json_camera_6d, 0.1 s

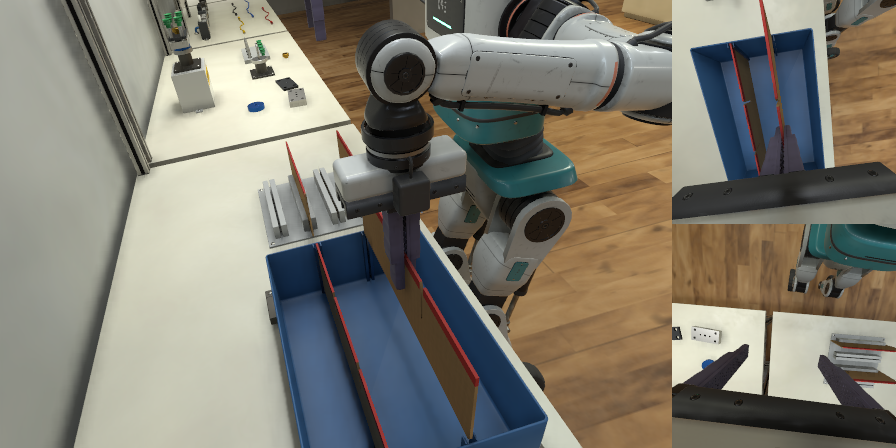R -48 -477 1100, 12 80 59, 18 57 -80, 128. L 82 62 554, 12 79 60, 96 -23 12, 2. Base. Camera 559, -12 -79 -59
{"right": {"position": [-0.048, -0.477, 1.100], "rotation": [0.977, -0.201, 0.073, 0.177, 0.572, -0.801], "gripper": 0.128}, "left": {"position": [0.082, 0.062, 0.554], "rotation": [-0.238, -0.559, 0.794, 0.964, -0.235, 0.123], "gripper": 0.002}, "base": [0.000, 0.000, 0.000]}

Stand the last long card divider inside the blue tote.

{"right": {"position": [-0.048, -0.477, 1.100], "rotation": [0.977, -0.201, 0.073, 0.177, 0.572, -0.801], "gripper": 0.128}, "left": {"position": [0.084, 0.073, 0.560], "rotation": [-0.238, -0.560, 0.794, 0.964, -0.235, 0.124], "gripper": 0.000}, "base": [0.000, 0.000, 0.000]}
